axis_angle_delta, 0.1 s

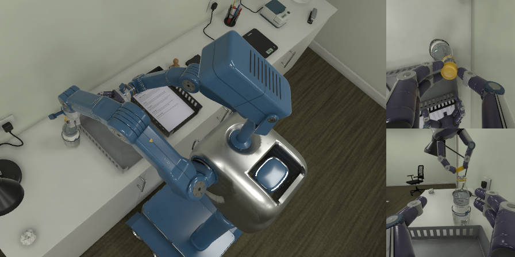R 622 169 209, 0 100 0, 100 0 1, 84, tips 0 -51 146, 12 50 147, -12 50 147. L 652 314 257, 28 -5 -96, 94 -17 29, 21, tips 0 19 145, 12 -19 146, -12 -20 146. Camera -5 667 1501, 19 -49 -85, -71 -67 23

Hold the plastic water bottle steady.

right position: -0.2 0.0 0.0; gripper: 8.4; thumb: 0.0 0.0 0.0; index: 0.0 0.0 0.0; middle: 0.0 0.0 0.0
left position: 0.0 0.1 0.0; rotation: -0.05 -0.77 -0.63 0.1; gripper: 0.7; thumb: 0.0 -2.4 -1.1; index: 0.0 1.9 -0.8; middle: 0.0 2.0 -0.8
